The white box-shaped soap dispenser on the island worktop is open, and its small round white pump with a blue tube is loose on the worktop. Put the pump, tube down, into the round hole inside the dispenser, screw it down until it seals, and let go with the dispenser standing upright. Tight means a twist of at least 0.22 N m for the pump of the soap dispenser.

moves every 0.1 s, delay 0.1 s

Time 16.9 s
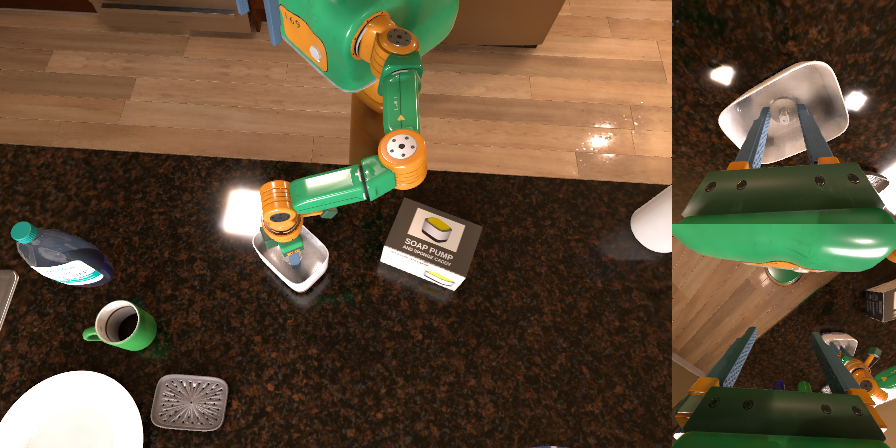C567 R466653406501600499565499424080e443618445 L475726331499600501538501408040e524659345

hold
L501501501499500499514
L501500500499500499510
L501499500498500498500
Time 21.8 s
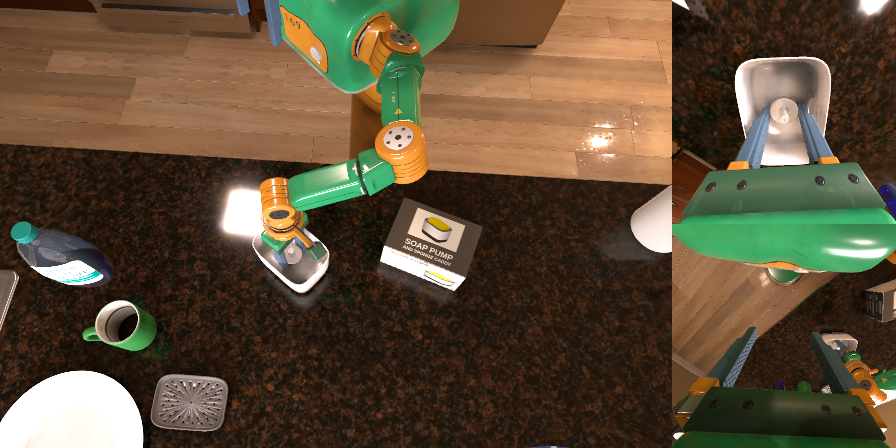C567 R466653406501600499565499424080e443618445 L475726331499600499435499424040e523654346

L500507501500544499500
L500508501501553499500
L500508501501555499500
L500508501501555499500
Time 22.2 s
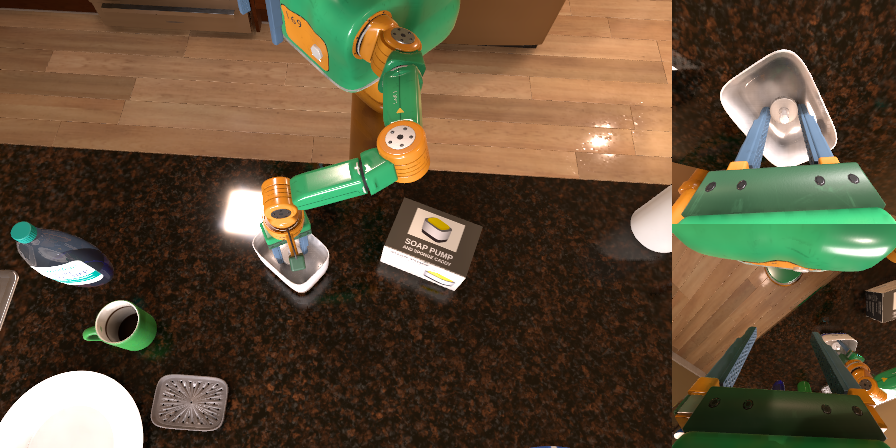C567 R467653407500600499565499424080e443618445 L475726331498600499402498478040e523655346

L500509501501556498500
L500509501501556498500
L499508502501556498500
L499508502501555498500
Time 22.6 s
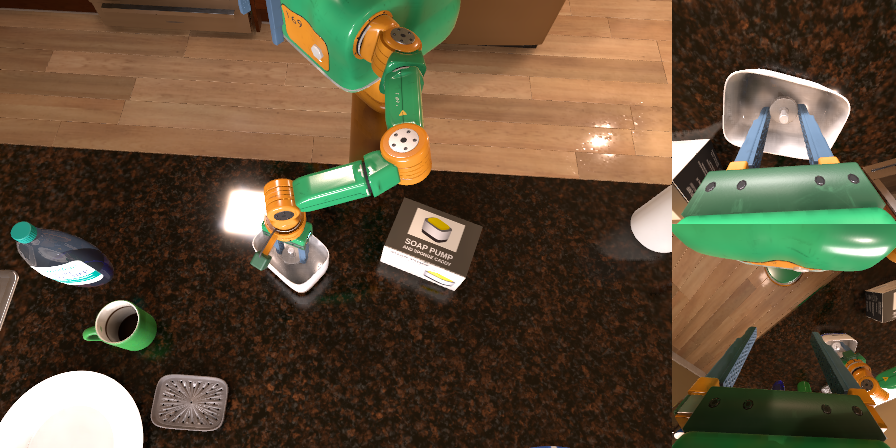C567 R467653407500600499565499424080e443618445 L475726331497600500416498554040e524657346

L499508502501556498500
L499508502501556498500
L499508502500555498500
L499508502500555498500
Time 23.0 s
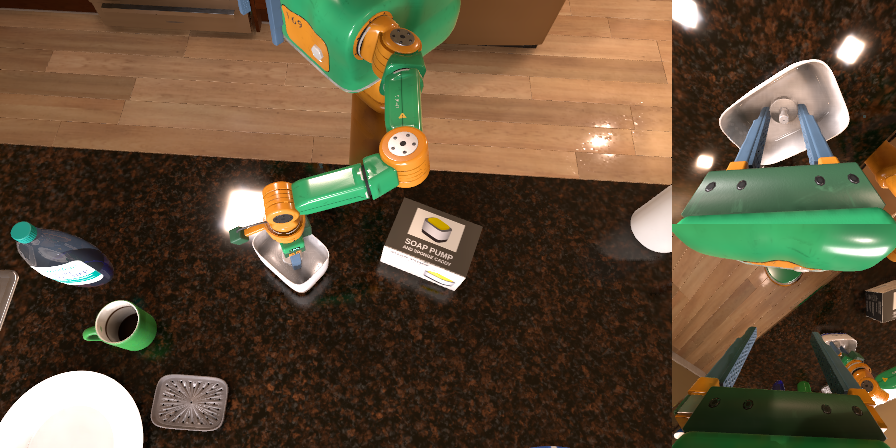C567 R467653407500600499565499424080e443618445 L476726331499600501481498598040e523658345

L499508502501555498500
L499508502501556499500
L500508503501556499500
L500508503502552498500
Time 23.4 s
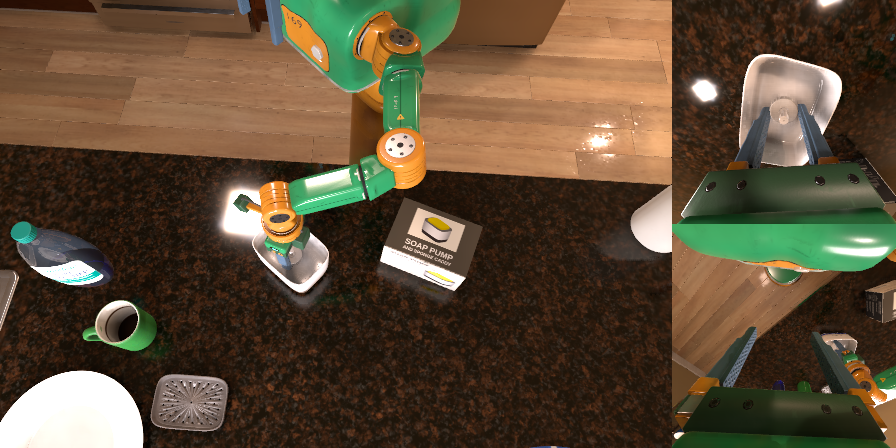C567 R467653407500600499565499424080e443618445 L475726331500600500556500583040e523659345

L500508503502544498500
L500508503502537498500
L500508503501533498500
L500508503501531498500
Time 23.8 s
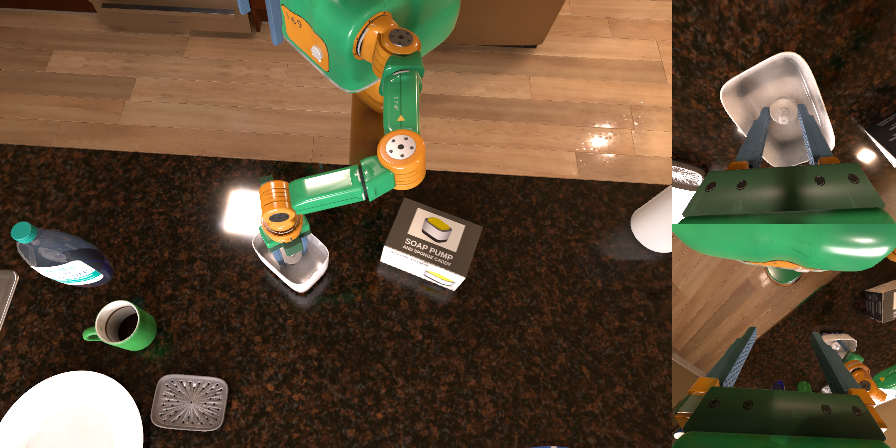C567 R467653407500600499565499424080e443618445 L475726331500600500593500536040e523659345

L500508503502531498500
L500509503502532498500
L501509503501531498500
L499500500500499500500
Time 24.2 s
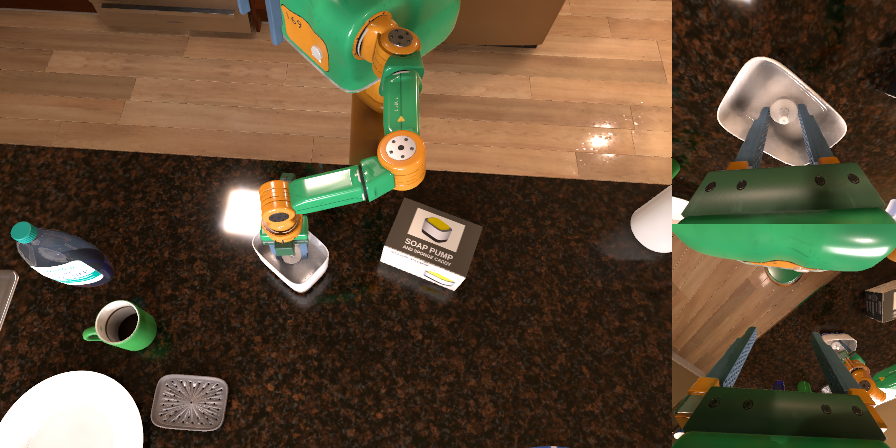C567 R467653407500600499565499424080e443618445 L475727331500600500600500499040e523660345

hold
hold
hold
hold
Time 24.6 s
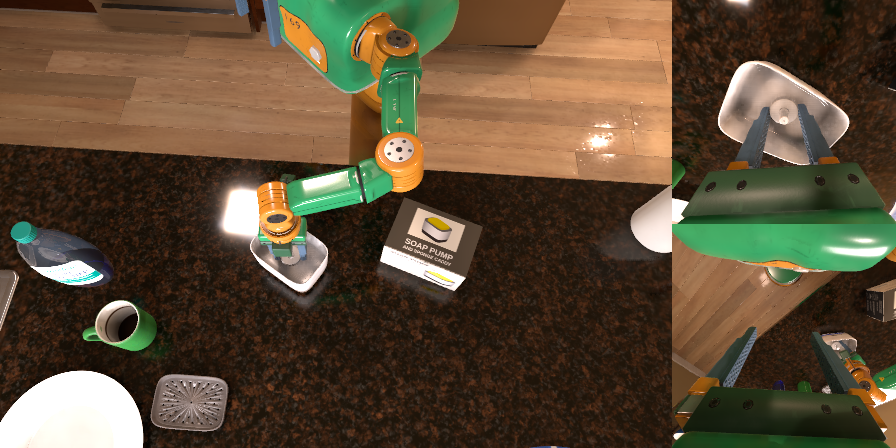C567 R466653406501600499565499424080e443618445 L475727330500600500600500500040e523660345

hold
L501502502
L501505502
L501507502
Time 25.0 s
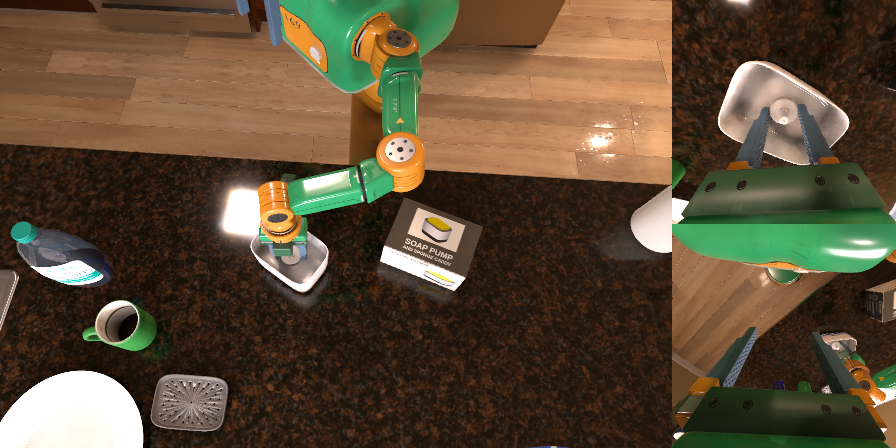C567 R466653406501600499565499424080e443618445 L475727331500600500600500500040e523660345

L501508502
L501509502500502500500
L501509501501506500500
L501509501501508500500
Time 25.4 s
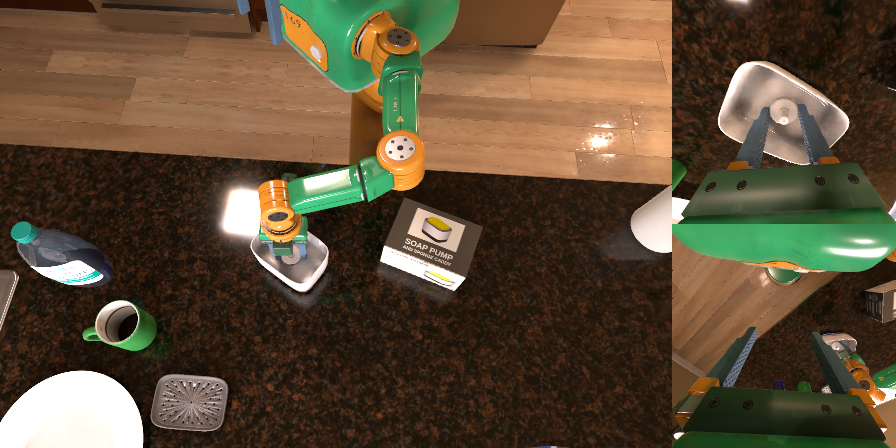C567 R467653407501600499565499424080e443618445 L475727331500600499600500497040e523660345

L501509501501509500500
L500501499500498500500
hold
hold
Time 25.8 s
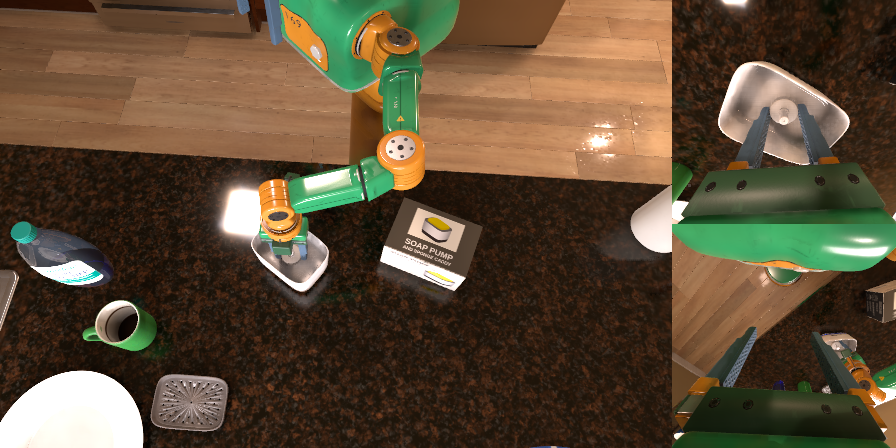C567 R466653406501600499565499424080e443619445 L475727330500600500600500496040e523660345

hold
hold
L500500501500500500514
L500499501500500500510
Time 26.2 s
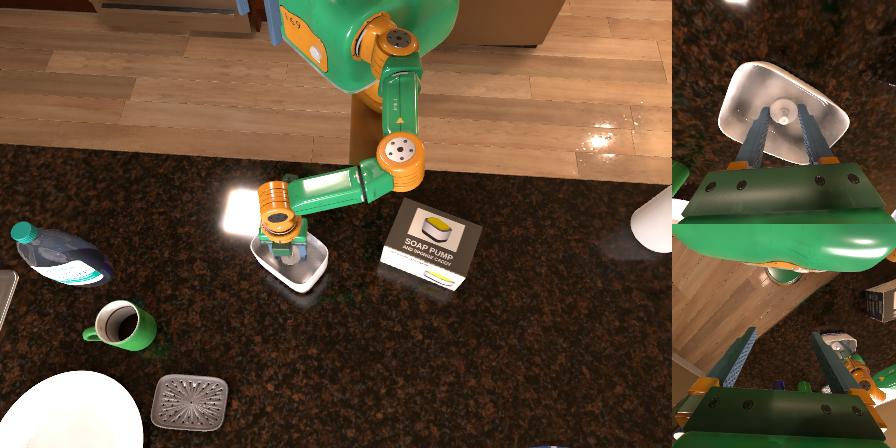C567 R466653406501600499565499424080e443618445 L475727330500600499600500496041e523660345

hold
L500497502
L500490502
L500480502
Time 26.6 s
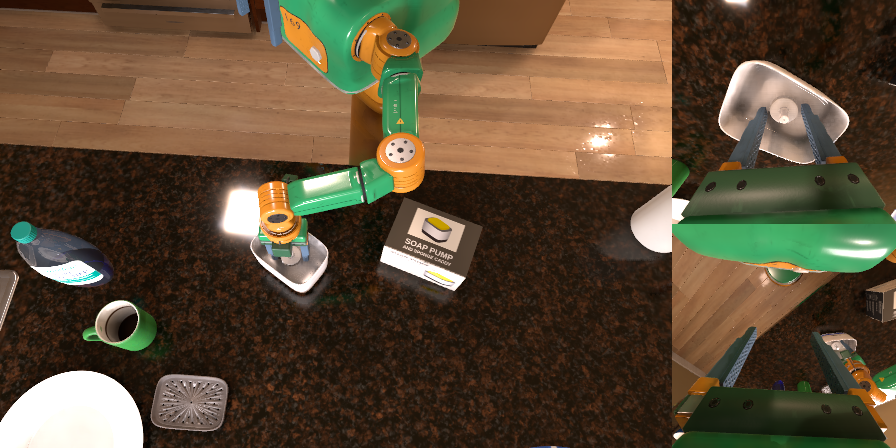C567 R466653406501600499565499424080e443618445 L475726330500600500600500496050e523660345

L501471502
L501465502
L503463505500499500500
L506462510500499499530
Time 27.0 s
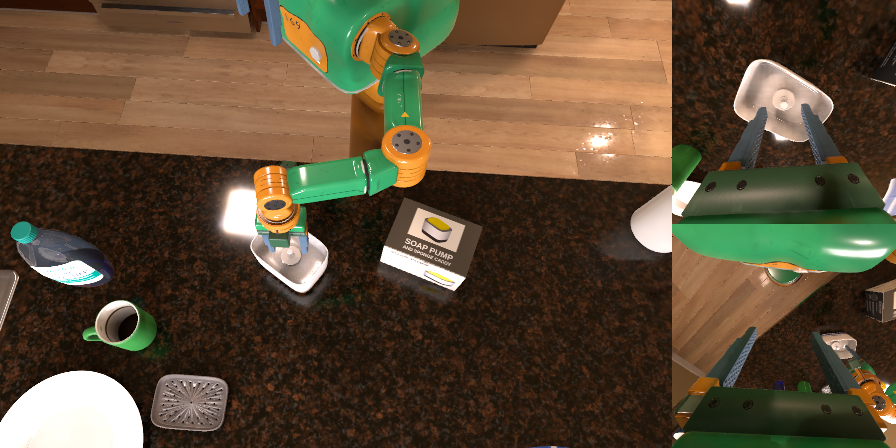C567 R466653406501600499565499424080e443618445 L475711331499600499600501497050e524655346

L510461516
L514463521
L515465523
L514469522
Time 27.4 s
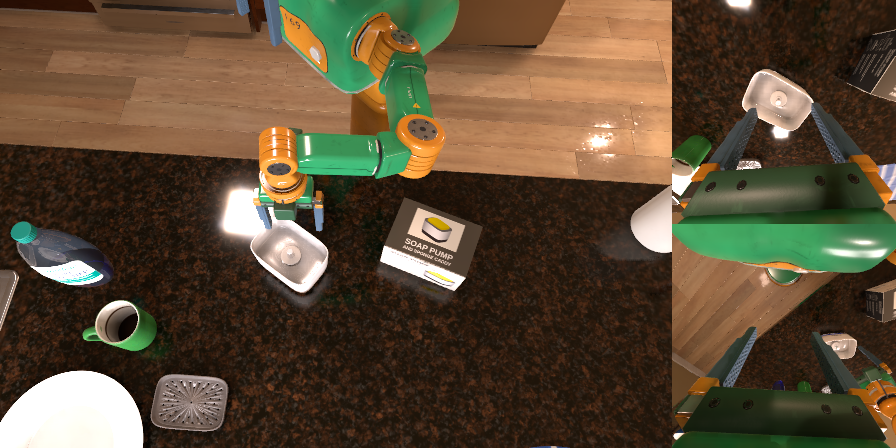C567 R466653406501600499565499424080e443618445 L480695338499600498600501496080e528649347

L511478517
L507487511
L503494506
hold
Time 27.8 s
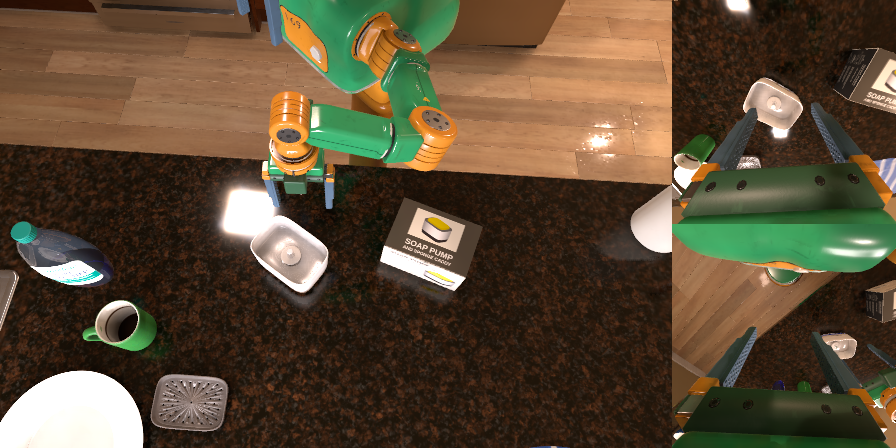C567 R466653406501600499565499424080e443618445 L483689342500600499600500496080e530647348

hold
hold
hold
hold
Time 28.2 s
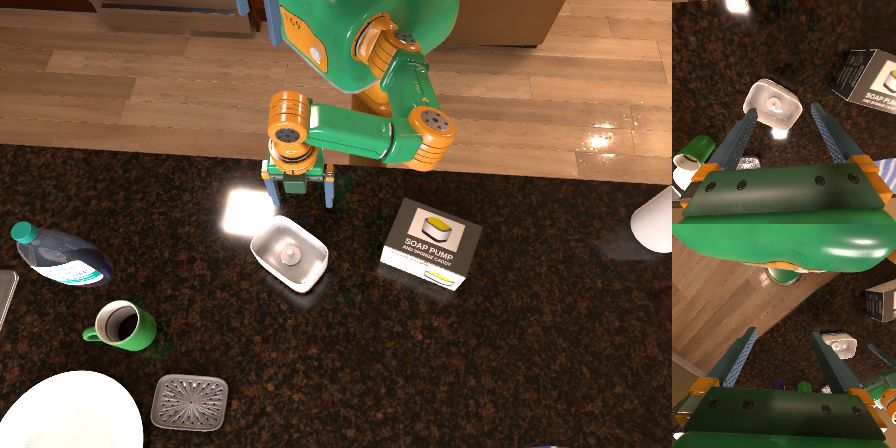C567 R466653406501600499565499424080e443618445 L483689342500600499600499496080e530647348

hold
hold
hold
hold
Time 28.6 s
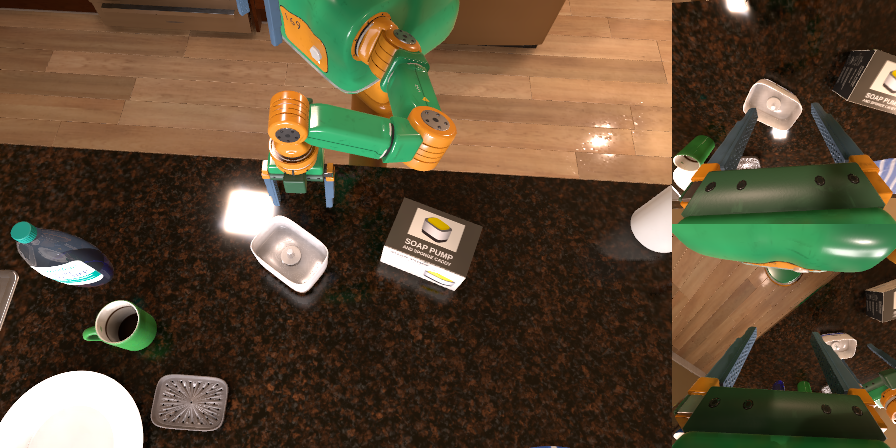C567 R466653406501600499565499424080e443618445 L483689342501600499600499496080e530647348

hold
hold
hold
hold
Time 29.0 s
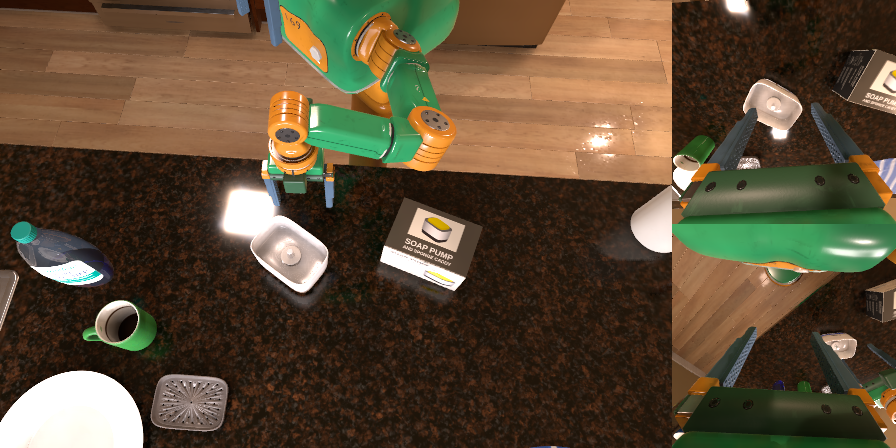C567 R466653406501600499565499424080e443618445 L483689342501600499600499496080e530647348

done
